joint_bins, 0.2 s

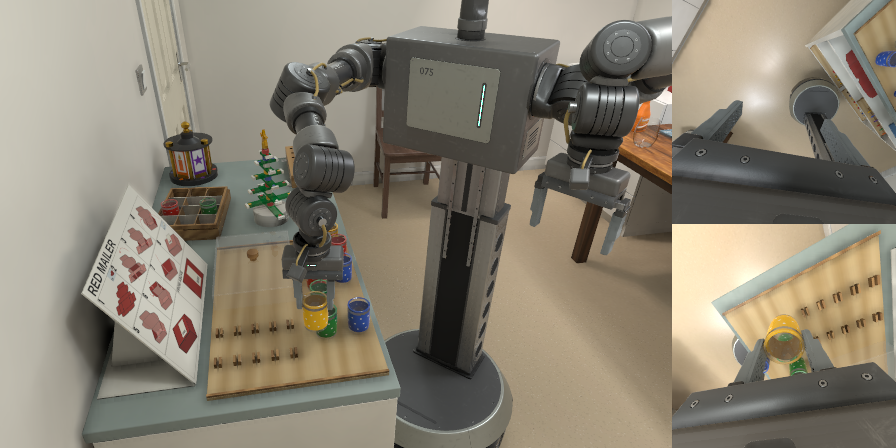R joints 96 -6 -116 54 -71 20 120, 615 -33 166, 0 0 -100, 54 -84 0, 49. L joints 140 50 -126 128 -76 27 150, 408 351 359, 0 0 -100, -19 -98 0, 110. Torso joints 841. Base. Camera 1195 443 801, -69 -50 -52, -58 81 -1

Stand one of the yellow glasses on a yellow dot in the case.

128 129 128 128 128 128 127 99 128 127 128 128 128 128 129 255 128 128 128 124
